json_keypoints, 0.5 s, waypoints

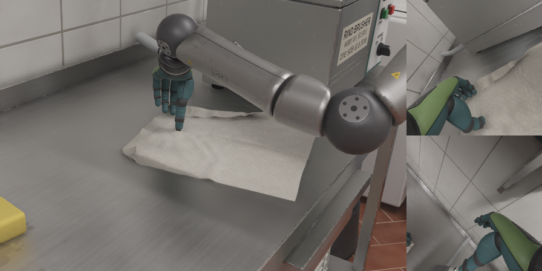R 662 -40 1239, 0 0 -100, 100 2 0, 96, tips 15 -12 123, 21 106 124, 4 106 125, -13 107 122, -28 104 102. L 596 161 876, 2 -2 -100, -33 94 -3, 54, tips 15 -12 124, 21 -81 126, 4 -81 125, -13 -81 122, -28 -84 109. Camera 288 1147 1313, 23 -88 -42, -96 -28 7
{"right": {"points": [662.3, -39.9, 1358.8, 604.4, -41.0, 1238.8, 720.3, -38.7, 1238.8], "thumb": [14.9, -12.0, 123.1], "index": [21.1, 105.6, 124.2], "middle": [3.9, 106.3, 125.3], "ring": [-12.6, 106.7, 121.6], "little": [-28.2, 104.4, 102.2]}, "left": {"points": [593.7, 164.1, 995.5, 584.0, 196.4, 874.5, 608.6, 126.3, 876.6], "thumb": [14.8, -11.9, 124.3], "index": [21.3, -81.3, 125.6], "middle": [3.7, -81.0, 125.2], "ring": [-12.7, -81.4, 121.9], "little": [-28.1, -83.6, 109.5]}}

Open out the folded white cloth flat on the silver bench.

{"right": {"points": [662.6, -39.7, 1358.6, 604.6, -40.8, 1238.6, 720.6, -38.5, 1238.6]}, "left": {"points": [596.1, 157.9, 993.1, 582.9, 199.4, 871.7, 614.1, 110.5, 874.5], "thumb": [14.9, 1.6, 123.9], "index": [21.1, -88.9, 125.4], "middle": [3.7, -90.1, 125.2], "ring": [-12.7, -89.3, 121.9], "little": [-27.3, -91.1, 108.9]}}
